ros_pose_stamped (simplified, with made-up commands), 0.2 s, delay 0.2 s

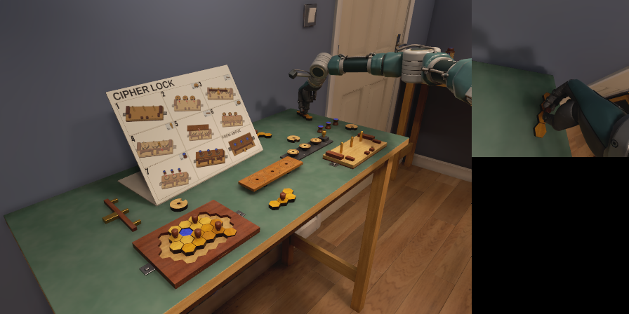R 328 -821 34, 0 1 -100, 18 -98 -1, 8, tips 15 33 124, 24 55 126, 6 56 125, -10 40 65, -21 39 59. Base. Camera 583 483 461, 2 -90 -44, -100 -1 -3
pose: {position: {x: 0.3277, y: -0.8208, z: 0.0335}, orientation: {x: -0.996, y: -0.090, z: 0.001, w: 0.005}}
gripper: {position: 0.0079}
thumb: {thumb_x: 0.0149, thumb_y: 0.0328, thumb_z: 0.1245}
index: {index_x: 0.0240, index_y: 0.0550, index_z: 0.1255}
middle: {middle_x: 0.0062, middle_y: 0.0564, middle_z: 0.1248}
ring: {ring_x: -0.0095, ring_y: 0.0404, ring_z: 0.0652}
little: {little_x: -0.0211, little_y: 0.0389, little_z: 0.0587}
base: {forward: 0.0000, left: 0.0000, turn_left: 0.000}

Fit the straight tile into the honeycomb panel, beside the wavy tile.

pose: {position: {x: 0.3269, y: -0.8208, z: 0.0528}, orientation: {x: -0.996, y: -0.090, z: 0.001, w: 0.005}}
gripper: {position: 0.0000}
thumb: {thumb_x: 0.0156, thumb_y: 0.0358, thumb_z: 0.1238}
index: {index_x: 0.0235, index_y: 0.0529, index_z: 0.1248}
middle: {middle_x: 0.0062, middle_y: 0.0562, middle_z: 0.1246}
ring: {ring_x: -0.0095, ring_y: 0.0404, ring_z: 0.0637}
base: {forward: 0.0002, left: 0.0000, turn_left: 0.000}
